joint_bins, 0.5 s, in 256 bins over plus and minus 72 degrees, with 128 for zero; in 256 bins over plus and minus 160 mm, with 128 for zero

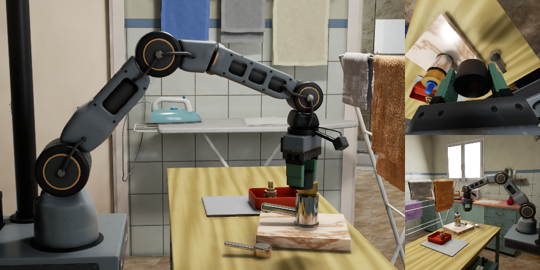R joints -4 34 78 0 68 42, 588 35 176, 0 0 -100, -62 -78 0, 55. Torso joints 505. Base. Camera 272 -1264 493, 7 98 -16, 100 -7 0

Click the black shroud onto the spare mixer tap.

113 145 93 127 145 107 122 128 128 128 128
